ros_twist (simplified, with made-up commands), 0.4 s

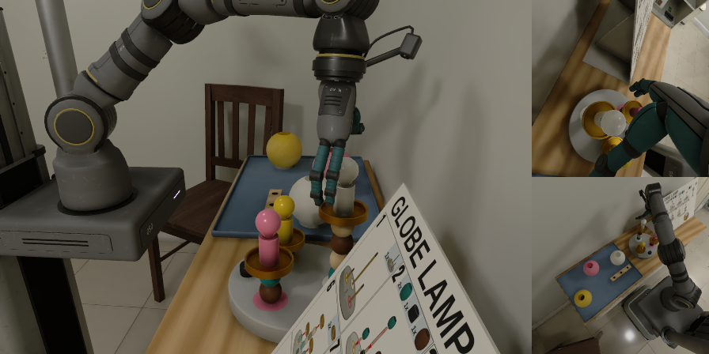R 523 -157 222, 17 40 -90, -35 -83 -44, 81, tips 13 -30 90, 18 109 90, 4 110 91. Base. Camera 479 -659 410, -12 92 -38, 99 12 -3

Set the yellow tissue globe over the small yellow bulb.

twist: {linear: {x: -0.016, y: -0.014, z: 0.122}, angular: {x: -0.05, y: 0.01, z: 0.15}}
gripper: {position: 0.081}
thumb: {thumb_x: 0.000, thumb_y: 0.012, thumb_z: 0.012}
index: {index_x: 0.000, index_y: -0.018, index_z: 0.014}
middle: {middle_x: -0.001, middle_y: -0.019, middle_z: 0.014}
cmd_vel: {linear: {x: 0.000, y: 0.000}, angular: {z: 0.000}}
